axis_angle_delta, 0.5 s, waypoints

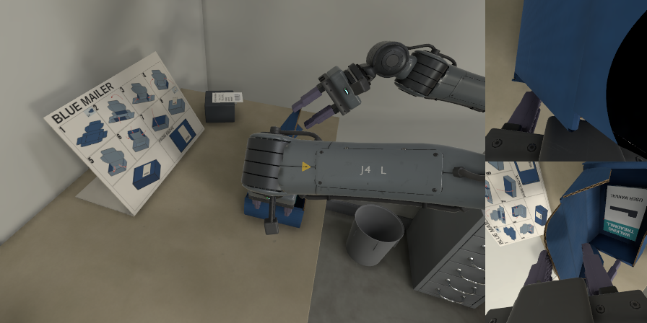R 545 -48 230, 72 23 -65, -67 2 -74, 44. L 578 119 76, -2 -36 -93, -100 4 0, 60. Base. Camera 552 549 582, 17 -73 -66, -97 -25 2

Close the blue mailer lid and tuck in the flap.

right position: -0.7 0.0 -0.6; rotation: 0.45 -0.32 -0.83 0.4; gripper: 3.2
left position: 0.0 0.1 -0.9; rotation: 0.96 -0.28 0.01 0.9; gripper: 6.0
base: 0.0 0.0 0.0
